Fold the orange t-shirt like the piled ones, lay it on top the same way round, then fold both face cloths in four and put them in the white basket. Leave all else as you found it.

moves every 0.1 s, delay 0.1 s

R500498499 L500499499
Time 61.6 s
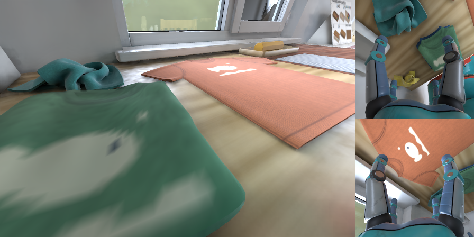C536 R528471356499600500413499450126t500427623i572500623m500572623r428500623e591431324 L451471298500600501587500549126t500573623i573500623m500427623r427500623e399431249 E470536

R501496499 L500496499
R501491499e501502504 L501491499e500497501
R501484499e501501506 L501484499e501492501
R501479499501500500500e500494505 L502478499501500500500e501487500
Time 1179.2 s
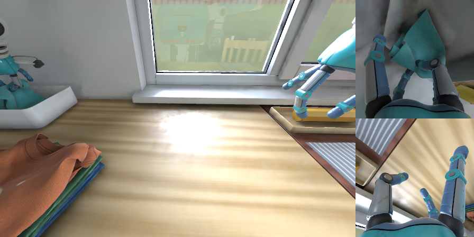C535 R565531300499600501400499504039t500474623i590500614m500526623r404500608e629461270 L353542360454588513588547493007t500510621i576500622m500490620r424500622e383470285 E500535

L516505498498500502500
L514502499498500502500e509498507
L513500500498500502500
R500499499 L511500499498500501500
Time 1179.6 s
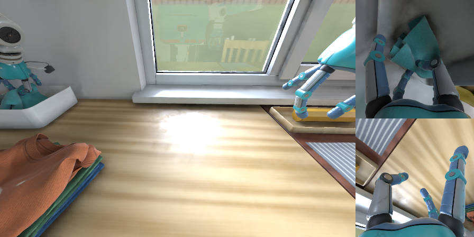C535 R565531300499600501400499504039t500474623i590500614m500526623r404500608e629461270 L359545359452587510587549491007t500510621i576500622m500490620r424500622e386471287 E500535

L508500499
L505498499
hold
L500498499
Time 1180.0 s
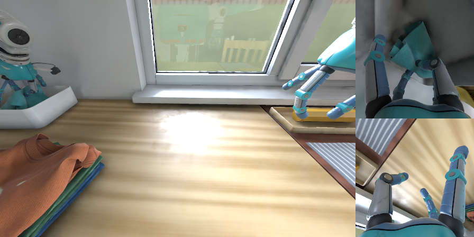C535 R565531300499600501400499504039t500474623i590500614m500526623r404500608e629461270 L363546359451587508586550490007t500510621i576500622m500490620r424500622e388470289 E500535

hold
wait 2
L500495499
L500491499
L499487500501500500500
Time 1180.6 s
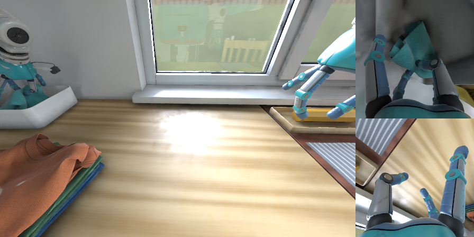C535 R565531300499600501400499504039t500474623i590500614m500526623r404500608e629461270 L363545359451587508586550490007t500510621i576500622m500490620r424500622e388470288 E500535

L498486499
L497484499501500500500
L497482500502500500500
L495483499502500499500
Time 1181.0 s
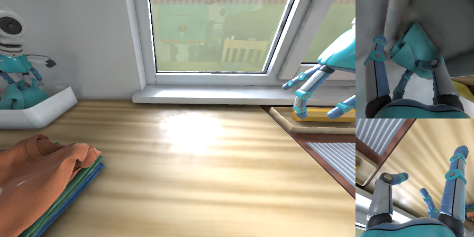C535 R565531300499600501400499504039t500474623i590500614m500526623r404500608e629461270 L362539360451587510586550491008t500510621i576500622m500490620r424500622e386466287 E500535

L494486499502500499500
L493488499
L492489500501500500500
L490491500501500499500
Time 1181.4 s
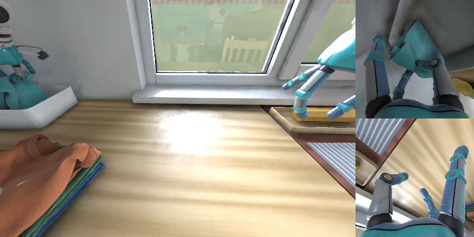C535 R565531300499600501400499504039t500474623i590500614m500526623r404500608e629461270 L359534360452587512587549492008t500510621i576500622m500490620r424500622e383463285 E500535

L487492499501500499500
L485493499
L486495499501500500500
L489497500
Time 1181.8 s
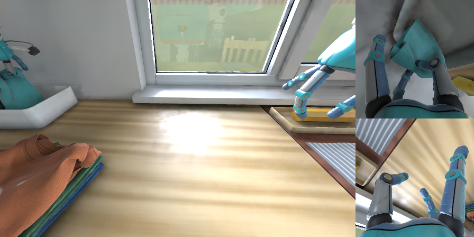C535 R565531300499600501400499504039t500474623i590500614m500526623r404500608e629461270 L354531360453587513587548493008t500510621i576500622m500490620r424500622e382462284 E500535

L492497500
L496497500
L499498499
hold
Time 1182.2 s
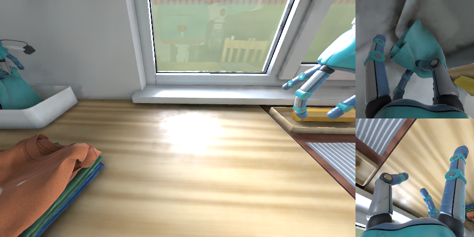C535 R565531300499600501400499504039t500474623i590500614m500526623r404500608e629461270 L351530360453587513587548493008t500510621i576500622m500490620r424500622e381463284 E500535

hold
hold
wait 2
L498500499500500499500
L497503499
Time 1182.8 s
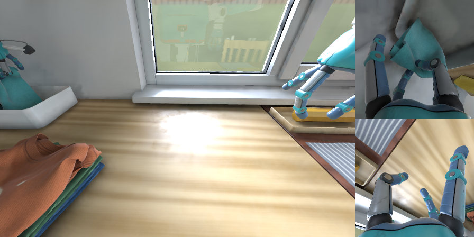C535 R565531300499600501400499504039t500474623i590500614m500526623r404500608e629461270 L351531360453587513587548493008t500510621i576500622m500490620r424500622e381463284 E500535

L497506499501500498500
L497508499
L499510499500500498500
L504511500500501498500
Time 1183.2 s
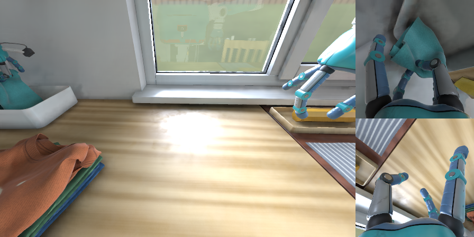C535 R565531300499600501400499504039t500474623i590500614m500526623r404500608e629461270 L350534360455588514588546493007t500510621i576500622m500490620r424500622e381465284 E500535

L506512499499501498500
L507511498499500499500
L509509499499500500500
L511509499498500500500
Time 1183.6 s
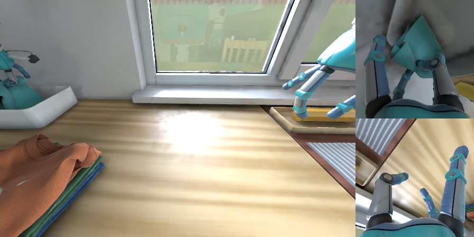C535 R565531300499600501400499504039t500474623i590500614m500526623r404500608e629461270 L352539360457590513590544492007t500511621i576500622m500490620r424500622e382468285 E500535

L512508499497500500500
L512506499498500501500
L513505499498500501500
L513504499498500501500
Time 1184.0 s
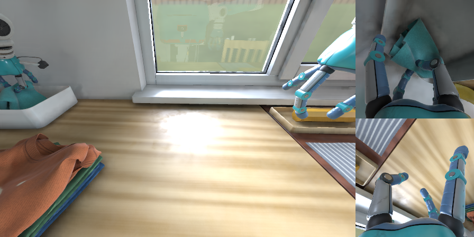C535 R565531300499600501400499504039t500474623i590500614m500526623r404500608e629461270 L357543360457590510589544490007t500511621i576500622m500490620r424500622e385470286 E500535

L512502499498500501500
L511501499498500501500
L509500499
L507500499499500500500
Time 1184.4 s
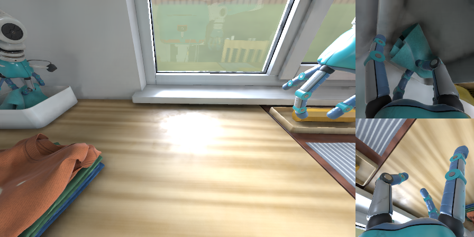C535 R565531300499600501400499504039t500474623i590500614m500526623r404500608e629461270 L362545360456589507589545489007t500511621i576500622m500490620r424500622e387471288 E500535

L503499499499500500500
L501499499
hold
hold
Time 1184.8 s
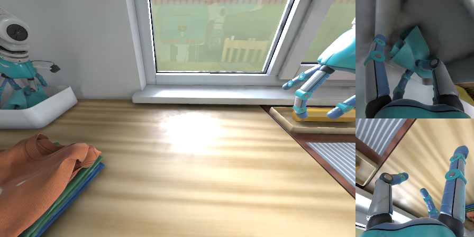C535 R565531300499600501400499504039t500474623i590500614m500526623r404500608e629461270 L364546359455589506589545489007t500511621i576500622m500490620r424500622e388471289 E500535

hold
L500495499
L500491499501500500500
L499487499502500501500
L498484499502500501500
